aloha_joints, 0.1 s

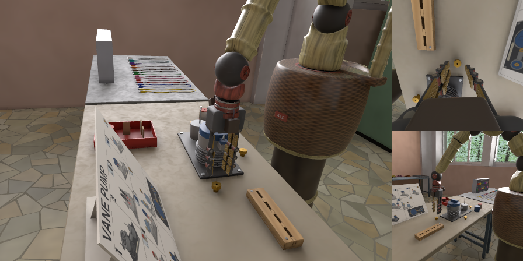R joints -14 35 38 75 0 31 -65, 629 149 86, 1 0 -100, 98 -19 0, 43. Torso joints 357. Base. Camera 1084 655 515, -53 -73 -43, -83 56 7
[-0.242, 0.615, 0.657, 1.313, 0.001, 0.544, -1.138, 0.32, 0.357, 0.000, 0.000, 0.000]

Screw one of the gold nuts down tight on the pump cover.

[-0.241, 0.619, 0.658, 1.311, 0.003, 0.541, -1.136, 0.32, 0.357, 0.000, 0.000, 0.000]
